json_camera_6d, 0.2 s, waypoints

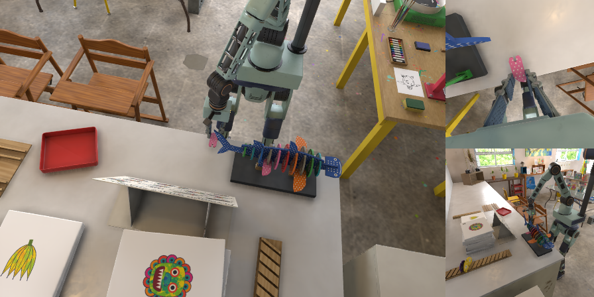R -32 -58 1279, -8 55 83, -98 -19 2, 29. Base. Camera 1100, 9 -54 -83
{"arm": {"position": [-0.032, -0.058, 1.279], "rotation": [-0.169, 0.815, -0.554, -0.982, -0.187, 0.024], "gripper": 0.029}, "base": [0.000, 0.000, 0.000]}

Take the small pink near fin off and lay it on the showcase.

{"arm": {"position": [-0.064, -0.045, 1.298], "rotation": [-0.175, 0.798, -0.577, -0.980, -0.196, 0.027], "gripper": 0.018}, "base": [0.000, 0.001, 0.000]}
